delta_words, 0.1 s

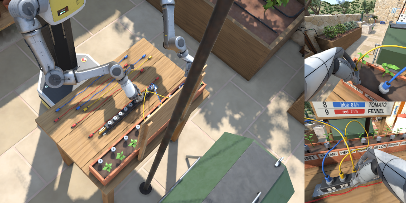R 116 1649 912, 54 82 18, 29 2 -96, 0, tips 18 40 122, 19 63 123, 7 48 67, -11 47 60. L 416 1588 1019, 1 83 -56, -100 -1 -3, 0, tips 18 -40 122, 19 -63 124, 7 -49 67, -11 -47 60. Base. Camera 1708, 10 88 47, 99 -11 0

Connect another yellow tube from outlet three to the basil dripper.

R right 1 down 4 away 1 tipaway 0t500499500i500499500m500501500r500500500 L left 1 down 3 tipaway 0t500501500i500501500m500500500r500500500 B500500500
